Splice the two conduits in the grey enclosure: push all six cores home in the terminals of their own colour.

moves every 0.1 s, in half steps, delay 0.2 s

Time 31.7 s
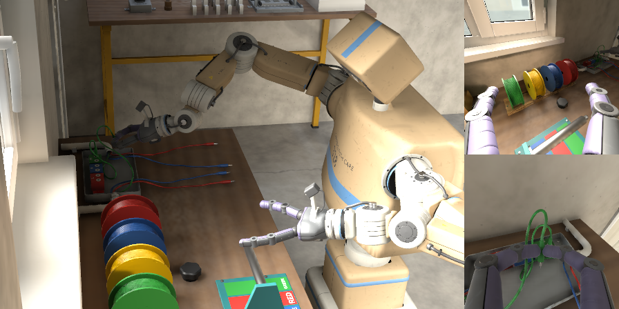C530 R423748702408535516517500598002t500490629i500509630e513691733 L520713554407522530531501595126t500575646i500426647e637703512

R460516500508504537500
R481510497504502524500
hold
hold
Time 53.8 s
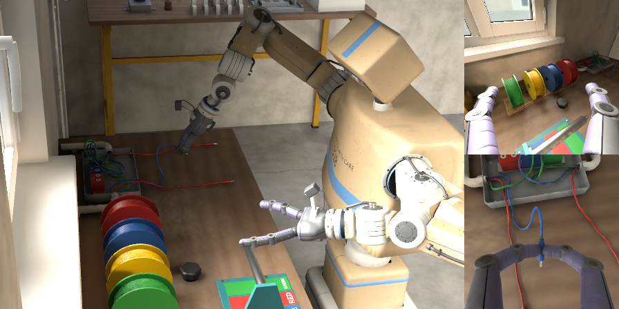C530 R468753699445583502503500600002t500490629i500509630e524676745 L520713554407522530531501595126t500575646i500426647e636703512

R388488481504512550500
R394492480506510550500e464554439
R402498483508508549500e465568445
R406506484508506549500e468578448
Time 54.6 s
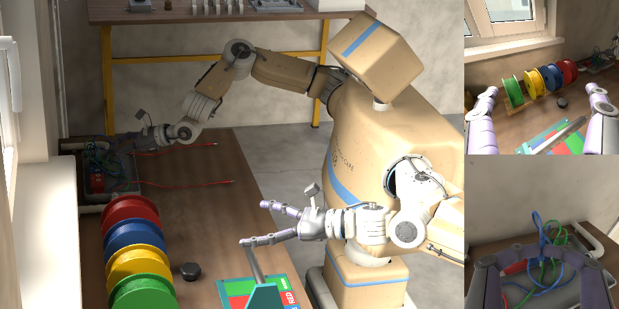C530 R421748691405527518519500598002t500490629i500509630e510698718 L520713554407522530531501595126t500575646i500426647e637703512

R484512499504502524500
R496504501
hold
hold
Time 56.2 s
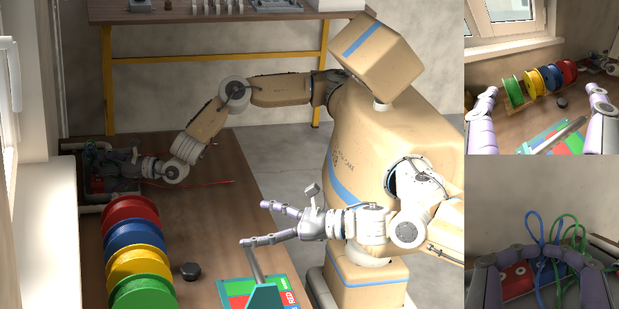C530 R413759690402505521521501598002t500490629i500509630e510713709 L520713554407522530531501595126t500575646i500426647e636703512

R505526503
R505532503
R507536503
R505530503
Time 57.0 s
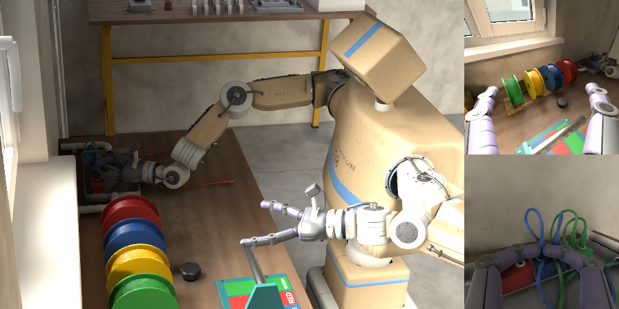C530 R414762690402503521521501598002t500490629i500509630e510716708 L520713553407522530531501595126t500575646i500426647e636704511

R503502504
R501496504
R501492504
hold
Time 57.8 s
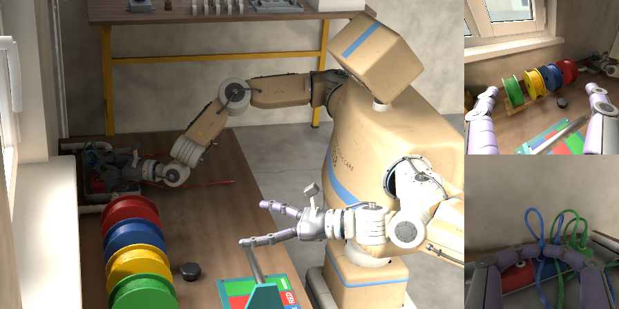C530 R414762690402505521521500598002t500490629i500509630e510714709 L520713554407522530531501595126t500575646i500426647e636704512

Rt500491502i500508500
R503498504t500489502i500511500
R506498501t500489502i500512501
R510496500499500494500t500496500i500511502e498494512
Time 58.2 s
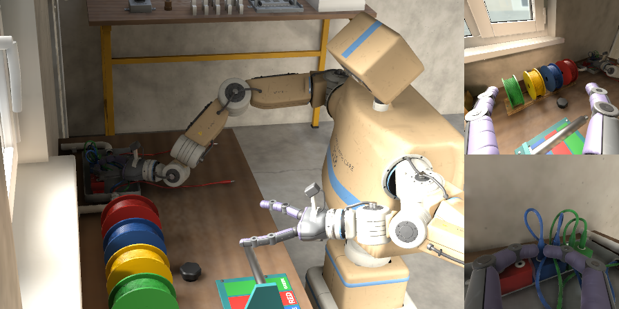C530 R414762690402505521521500598009t500486629i500511629e510714709 L520713554407522530531501595126t500575646i500426647e637703512

R516494501500498488500t500500499
R533490507496498472500i500503501
R553486512491496459500i500498500
R566480520490494451500i500496500
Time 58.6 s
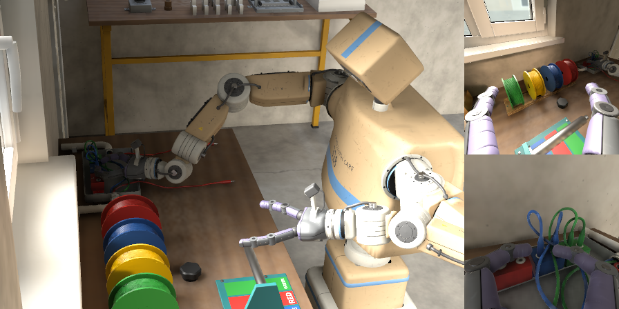C530 R416762690403511520520499598027t500479630i500523631e509712712 L520713554407522530531501595126t500575646i500426647e637703512

R574480531492492451500
R580480544492492449500
R588480557492494449500
R592482568494494448500
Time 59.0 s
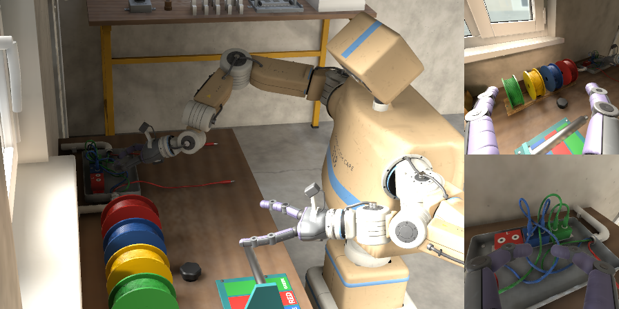C530 R430759694411544514515499599023t500480630i500520631e510701728 L520713554407522530531501595126t500575646i500426647e637703512

R598484580494494448500
R597488586496494448500e553464589
R597490590496494450500e559460580
R598494592496492452500e564462573
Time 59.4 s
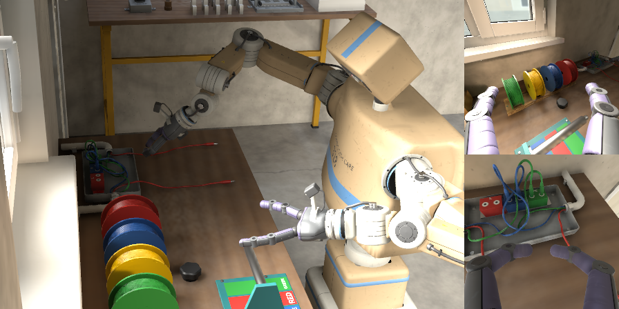C530 R452757710434575506509499600023t500480630i500519631e521690752 L520713554407522530531501595126t500575646i500426647e637703512

R594498592499492454500e561478565
R592502597499492456500e558488558
R590506597499492456500e552496548
R588516595501490453500e542498536
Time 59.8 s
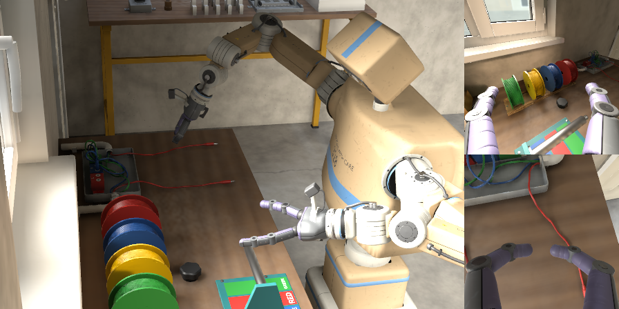C530 R472757729460592502502499600023t500480630i500519631e534685767 L520713554407522530531501595126t500575646i500426647e637703512

R581528592503488453500e524504521
R562540571503488457500e498506502
R540546546502490463500e477506485
R520532523502494477500
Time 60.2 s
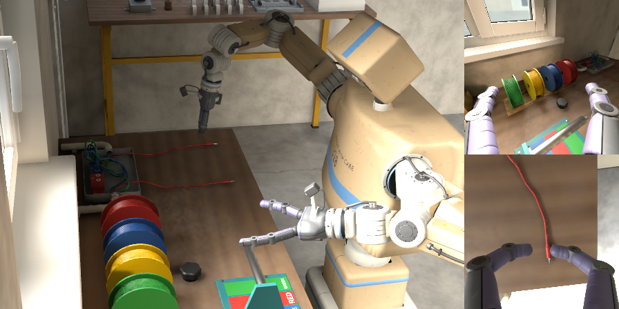C530 R488763746490599500493500600023t500480630i500519631e541686773 L520712554407522530531501595126t500575646i500426647e636703512

hold
hold
hold
hold
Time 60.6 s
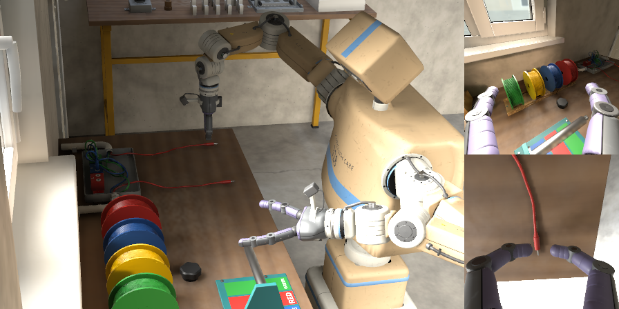C530 R491767749500600501491499600023t500480630i500519631e538687771 L520713554407522530531501595126t500575646i500426647e636703512

hold
hold
R502498498
hold
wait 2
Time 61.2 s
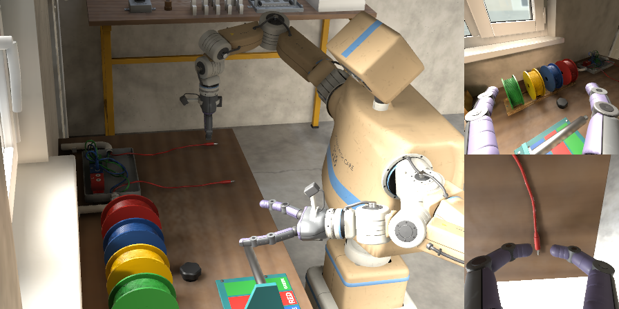C530 R491767749500600501491499600023t500480630i500519631e538687771 L520713554407522530531501595126t500575646i500426647e636703512

R503518495500488500500i500497499
R505536491500476500500t500505497i500489495
R505536493500482500500t500501499i500496498
R504524497t500507497i500489495
R502514500t500500502i500504503
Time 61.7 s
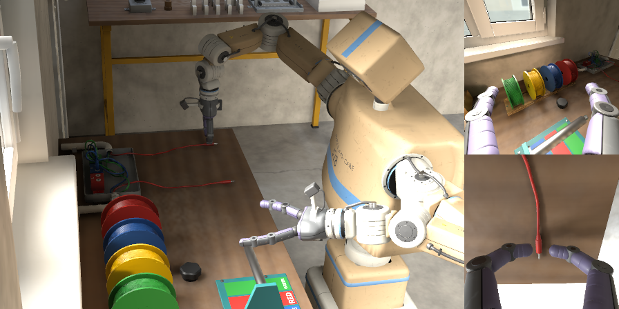C530 R491772748500600501481499598015t500482628i500514628e537689771 L520713554407522530531501595126t500575646i500426647e636703512

Ri500505503
R502500502
hold
R502498500
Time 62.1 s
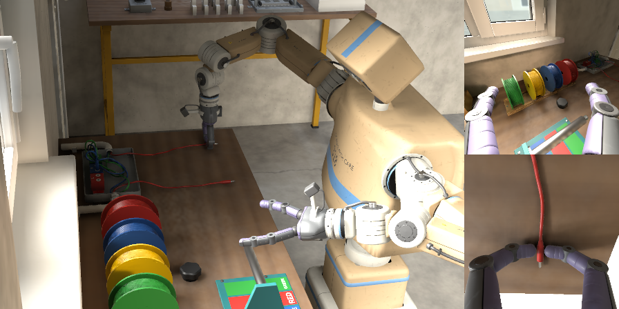C530 R491775748500600501480499598015t500483630i500515630e537690771 L520713554407522530531501595126t500575646i500426647e636703512

hold
R502498500
hold
Rt500506500i500495500
hold
Ri500495500
Rt500503500i500495500
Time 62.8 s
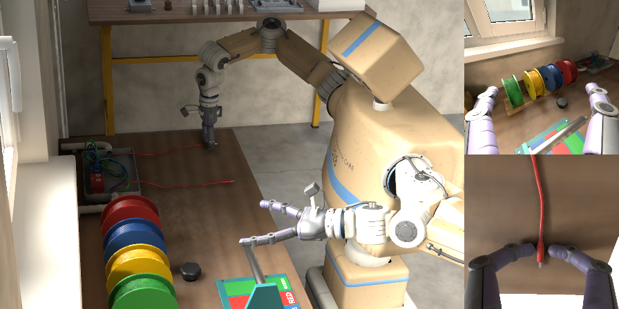C530 R491775748500600501480499598013t500486630i500515631e537690771 L520713554407522530531501595126t500575646i500426647e636703512

Rt500503500i500495500
Rt500500499i500497498
Rt500503497i500493495
Rt500506494i500488491
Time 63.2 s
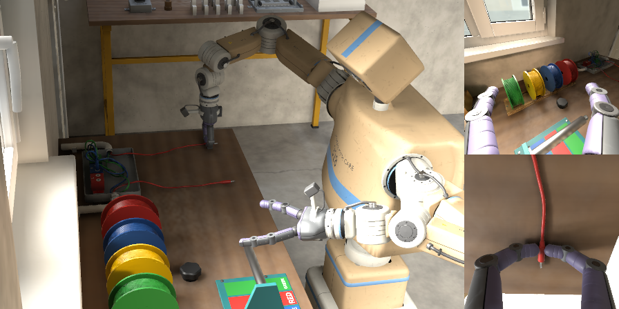C530 R491775748500600501480499598005t500489630i500511631e537690771 L520713554407522530531501595126t500575646i500426647e636703512

Rt500508494i500487492
Rt500509495
Rt500508496i500488494
hold
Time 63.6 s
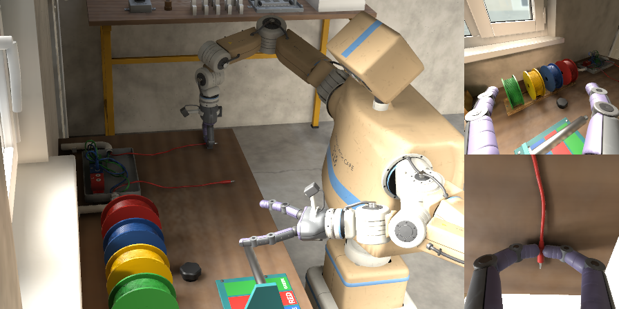C530 R491775748500600501480499598003t500490628i500509629e537690771 L520713554407522530531501595126t500575646i500426647e636703512

Ri500487493
R500486498499502504500t500512493i500481488
R497468492496508515500t500514490i500478484
R484450478494514527500t500515490i500477484
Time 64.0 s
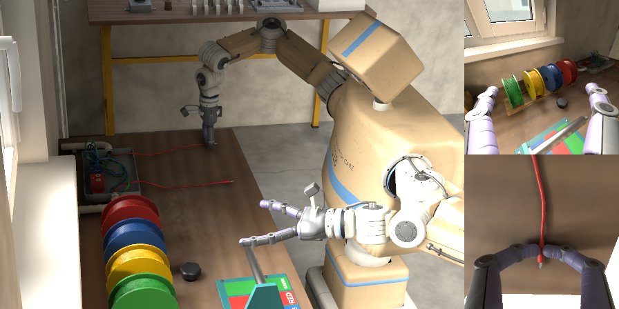C530 R491775748500600501480499598002t500490629i500509629e537690771 L520713554407522530531501595126t500575646i500426647e636703512

R465438459494520537500t500515490i500476483
R444434440494520541500
R429440424497518543500
R422448415499516543500e465462455
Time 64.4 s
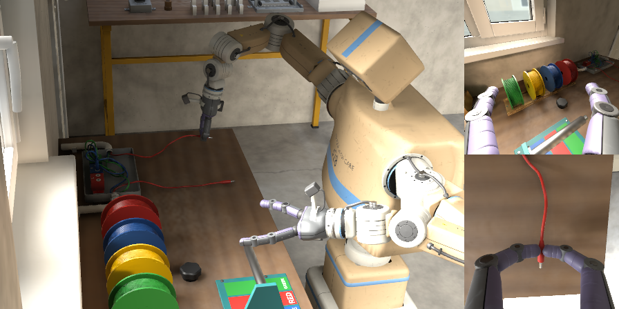C530 R485764742478598498491500600002t500490629i500509630e542690774 L520712554407522530531501595126t500575646i500426647e637703512

R419456414498514541500
R415462412498514541500
R413468413501512542500
R411474413503510542500
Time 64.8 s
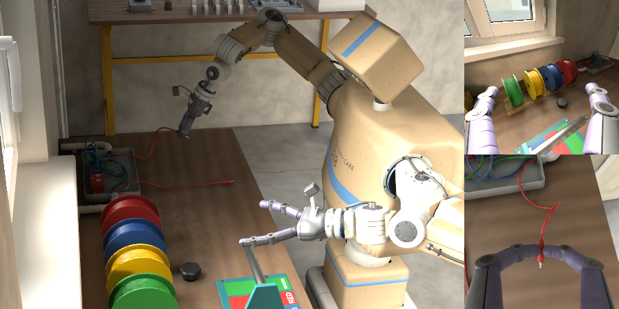C530 R468754724451587502503500600002t500490629i500509630e535683766 L520713554407522530531501595126t500575646i500426647e636703512

R409476411503510544500
R407482413503510546500e444504387
R408488417506508548500
R409494423508508549500
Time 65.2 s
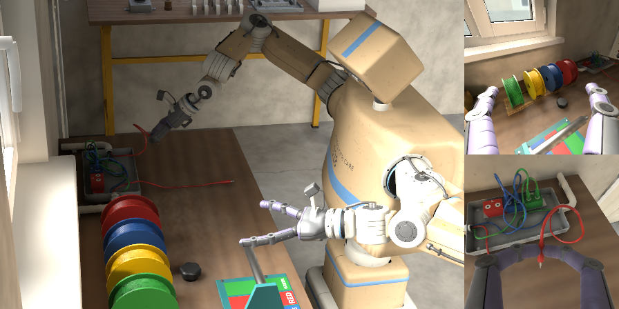C530 R448749706428569508511500599002t500490629i500509630e523680748 L520713554407522530531501595126t500575646i500426647e636703512

R412500429508508551500
R418506440508508551500e468580400
R425512451508506551500e474592413
R440516467510504549500e489590431
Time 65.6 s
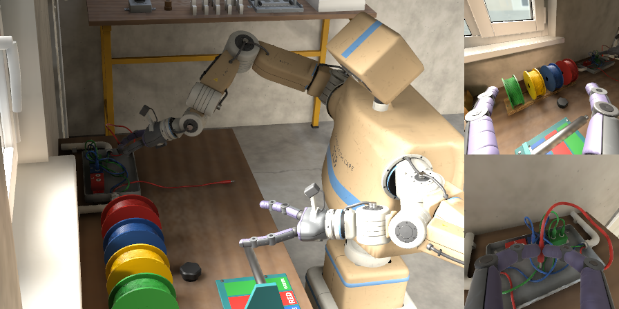C530 R428747690410541516517500599002t500490629i500509630e513686723 L520713553407522530531501595126t500575646i500426647e637703512

R452516481511504545500e496584438
R470512493507502531500
R490504500504500515500
hold
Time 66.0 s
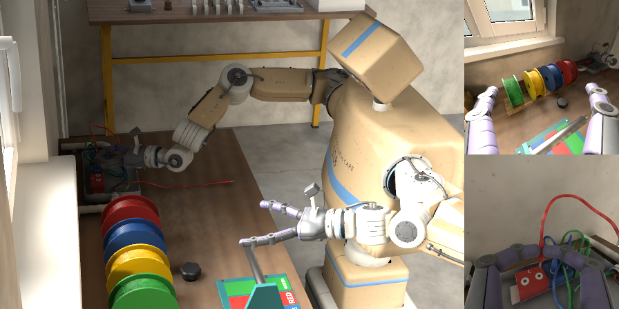C530 R416750683403510521521500598002t500490629i500509630e510704708 L520713554407522530531501595126t500575646i500426647e637703512

hold
hold
R501498504
hold
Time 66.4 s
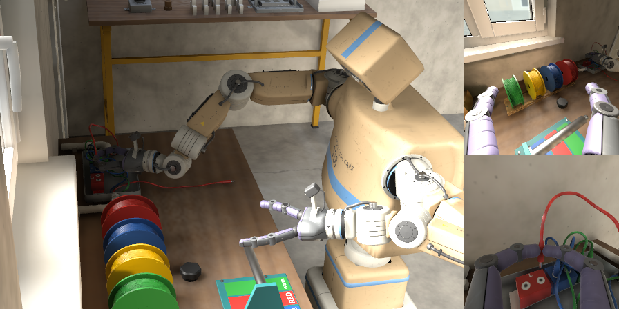C530 R415751682402506521521500598002t500490629i500509630e510707705 L520713554407522530531501595126t500575646i500426647e637703512

R501514504
R501534506
R501538506e500534498
R503526504e500528502
R503516504e502522500
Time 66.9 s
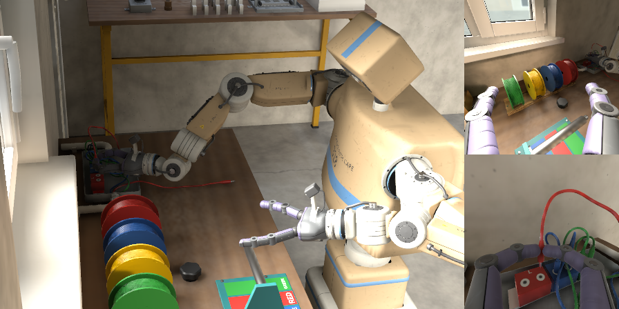C530 R415754683402506521521500598002t500490629i500509630e510710704 L520713554407522530531501595126t500575646i500426647e637703512

R505508503
R505508503
hold
hold
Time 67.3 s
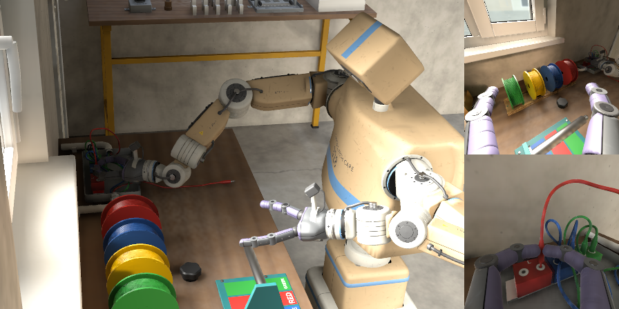C530 R415758683402505521521500598002t500490629i500509630e510714705 L520713554407522530531501595126t500575646i500426647e637704512

R503508504
R505514503t500519486i500472477
R504522501t500520485i500471475
R505526503
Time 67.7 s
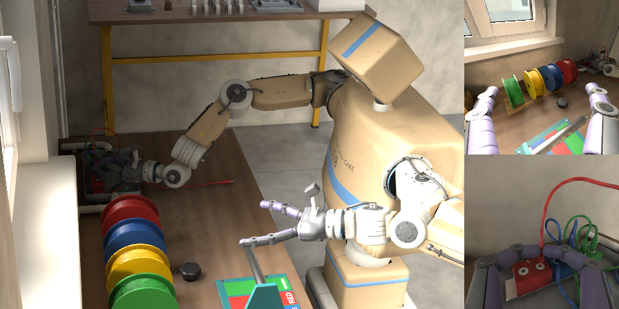C530 R415759683402505521521500598002t500490629i500509630e510714705 L520713554407522530531501595126t500575646i500426647e636704512

R505530503
R505534503
R505534503
Ri500470474
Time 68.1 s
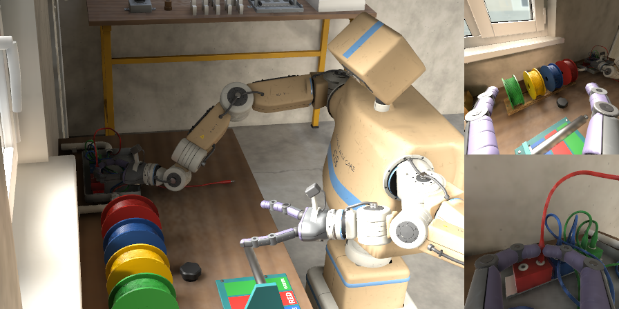C530 R415761683402505521521501598002t500491629i500509630e511717704 L520713553407522530531501595126t500575646i500426647e636704511

hold
hold
R503512504
R503500504
R501494504
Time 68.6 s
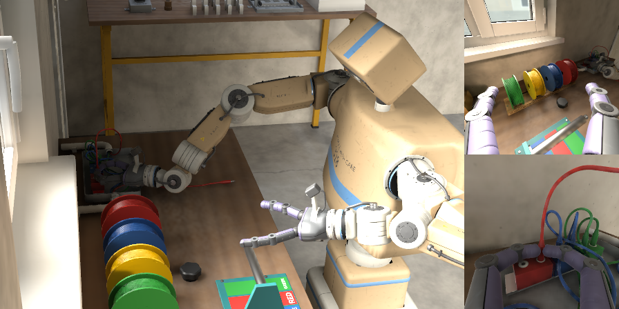C530 R415761683402504521521501598002t500491629i500509630e511717704 L520713553407522530531501595126t500575646i500426647e636704511

R501490504
hold
hold
Ri500470475
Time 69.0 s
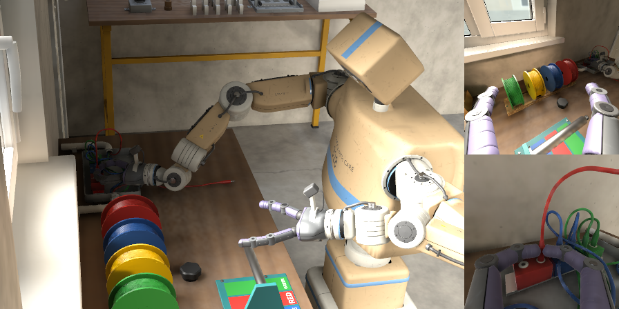C530 R415761683402506521521500598002t500491629i500509630e510715705 L519713554407522530531501595126t500575646i500426647e636704511

R501494504t500514490i500478483
R501496504t500500498i500495495
Rt500491501i500509500
R503498504t500489501i500511501
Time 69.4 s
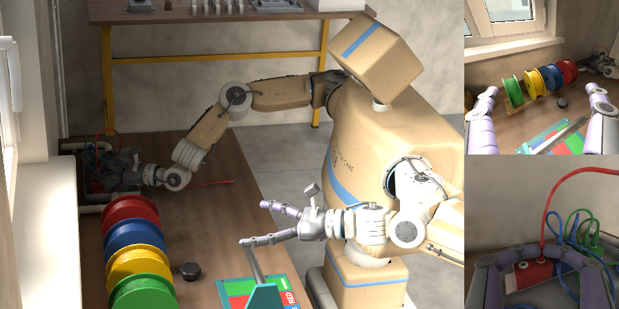C530 R415761683402506521521500598002t500490629i500509630e510715705 L520713554407522530531501595126t500575646i500426647e637704512

R506498501t500490502i500513502
R510498500499500496500t500496501i500506501
R516494501498498488500
R535490501494496473500t500501500i500499500
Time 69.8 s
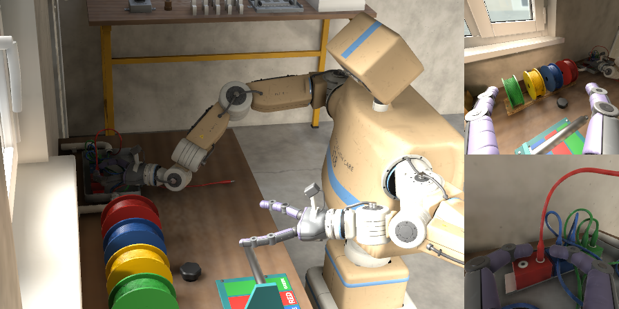C530 R416761683402506521521500598024t500479630i500519630e510715705 L520713554407522530531501595126t500575646i500426647e637704512

R553486500492492461500
R569482499490490453500
R577482502492490451500
R584482505494492450500
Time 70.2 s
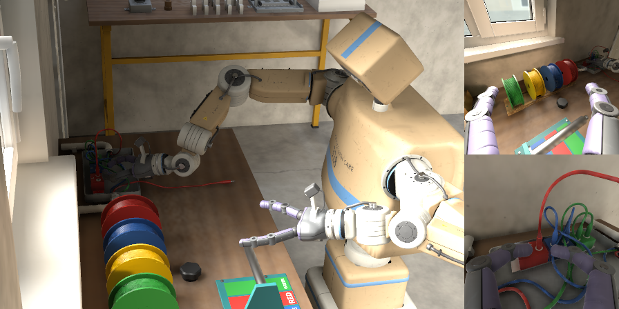C530 R424760682405527516516500599023t500480630i500520630e509707713 L520713554407522530531501595126t500575646i500426647e637704512

R592482508494490450500
R599484513494490452500e514438534
R608484515496490450500e523418531
R614488518498490450500e530412526
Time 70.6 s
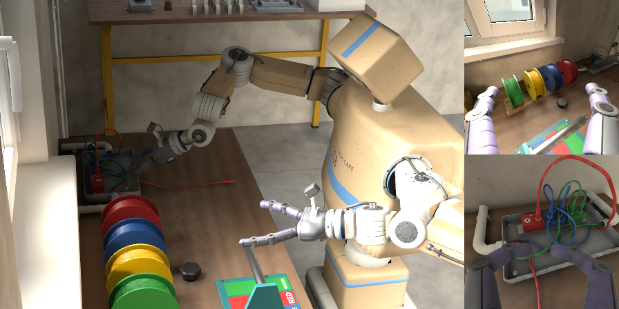C530 R441757683418557507509501600023t500480630i500519630e511698725 L520713554407522530531501595126t500575646i500426647e637704512

R619492520500490449500e535420529
R621494523500488449500e540428532
R621498525502488449500e534450535
R625504525502486449500e528468536
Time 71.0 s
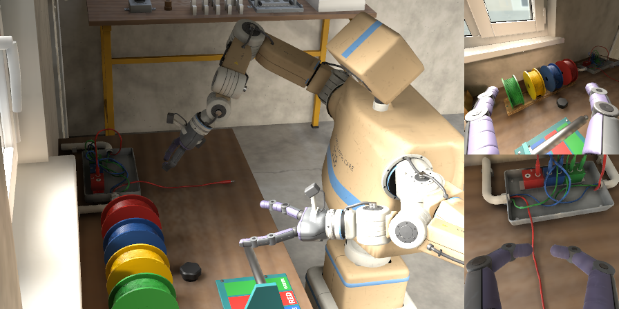C530 R468756686444583500499500600023t500480630i500519630e519678734 L520713554407522530531501595126t500575646i500426647e637704512

R619510524502486451500e523478529
R611522523504484451500e514490522
R598532521506482450500e502506514
R572542517507482456500
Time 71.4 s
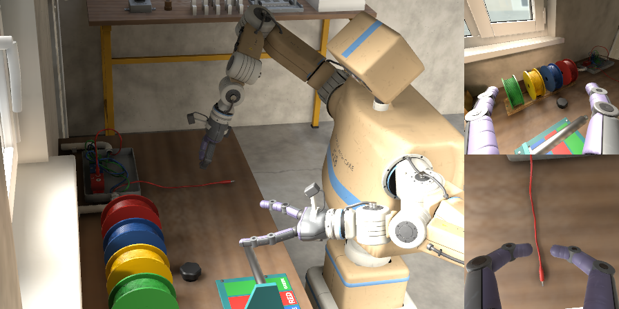C530 R491758690471596497490500600023t500480630i500519630e523673740 L520713554407522530531501595126t500575646i500426647e637703512

R544546511507484465500
R521532505503490479500
R509512503
R505498503500500498500
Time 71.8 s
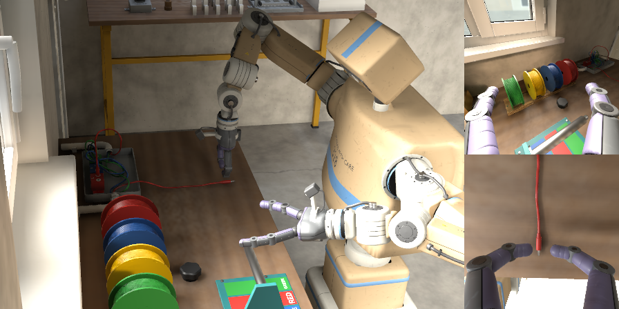C530 R504767693498600500478499598023t500480630i500519630e522676741 L520713554407522530531501595126t500575646i500426647e636704512

hold
hold
hold
hold
hold
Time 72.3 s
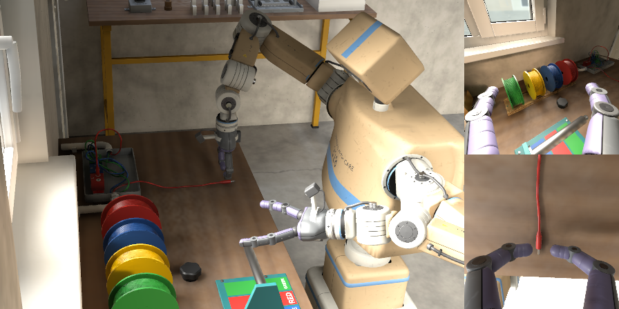C530 R504767693500600500478500598023t500480630i500519630e521677740 L520713554407522530531501595126t500575646i500426647e637704512

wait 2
R502518500t500502499i500497499
R502536498t500506497i500490496
R502536500t500503498i500496498
R502524502t500507497i500489495
R502514502t500499502i500504503
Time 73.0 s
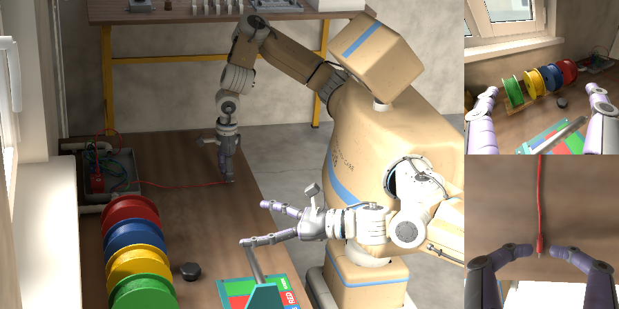C530 R505772692500600500478500598014t500483629i500514629e519680739 L520713554407522530531501595126t500575646i500426647e636704512

R502506502t500498502
R500502502
Ri500503501
hold
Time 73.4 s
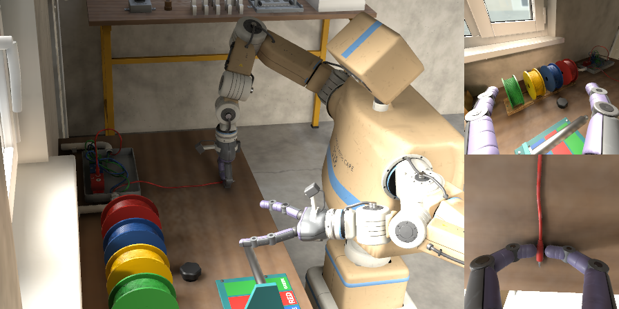C530 R505775692500600500478500598015t500484630i500515630e518681739 L520713554407522530531501595126t500575646i500426647e637704512

hold
Rt500505501i500496501
hold
Rt500505500i500495500
Rt500504500i500495500
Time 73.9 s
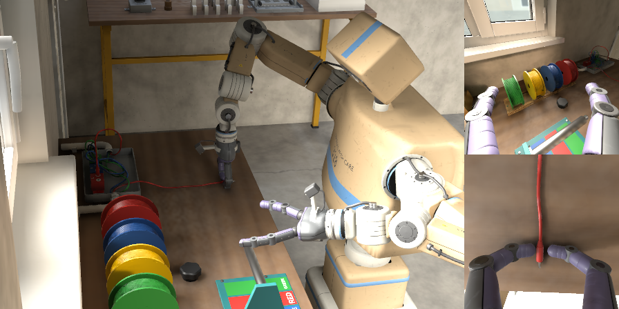C530 R504775692500600500478500598011t500487630i500514631e518681739 L520713554407522530531501595126t500575646i500426647e636704512

Ri500495500
Rt500499499i500498499
Rt500503497i500493495
Rt500506495i500488492
Rt500508495i500487492
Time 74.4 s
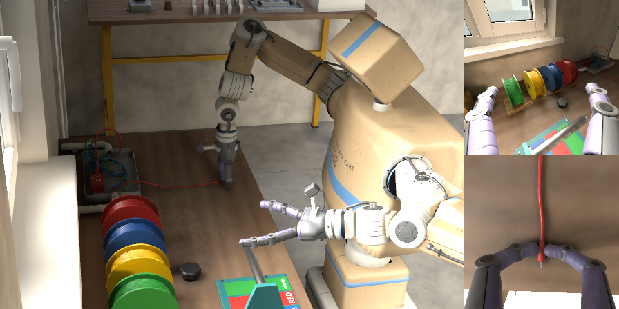C530 R504775692500600500478500598006t500488630i500511631e518681739 L520713554407522530531501595126t500575646i500426647e636704512

Rt500509495
Ri500488494
hold
hold
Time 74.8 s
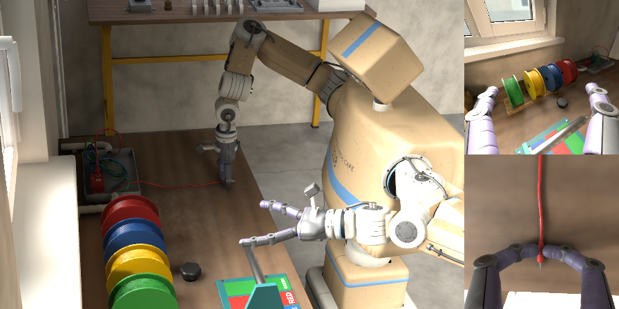C530 R504775692500600500478500598003t500489629i500509629e518681739 L520713554407522530531501595126t500575646i500426647e637704512

R498480502498506511500t500512492i500481487
R490460502495512521500t500514490i500478484
R471444496495518531500t500515490i500477483
R450436492494520537500
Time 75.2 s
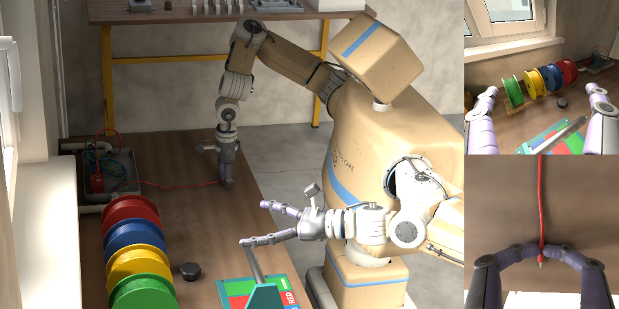C530 R504774692497600500479500598002t500490629i500509629e519681740 L520713554407522530531501595126t500575646i500426647e637704512

R427438487497520543500
R410444484497520545500e505470467
R396450482499518545500
R392456481499516545500
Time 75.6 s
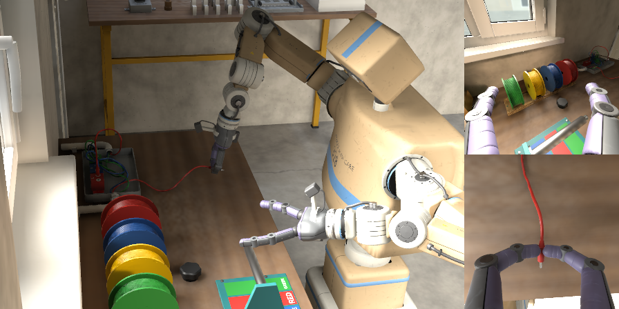C530 R494762691472596498493500600002t500490629i500509630e523674740 L520713554407522530531501595126t500575646i500426647e636704512

R390464481501514544500
R388470481501512546500
R383476480504512548500
R383480480504510548500e479526428
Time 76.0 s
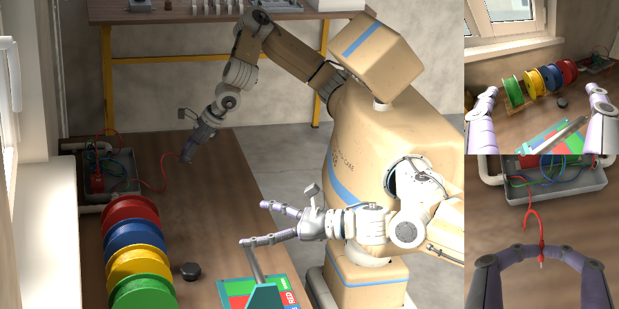C530 R471753686444583503505500600002t500490629i500509630e521672731 L520713554407522530531501595126t500575646i500426647e636703512

R387486479506510548500
R392490481506508550500e473558431
R402498481506506550500e469582448
R406506484508506549500e472594450
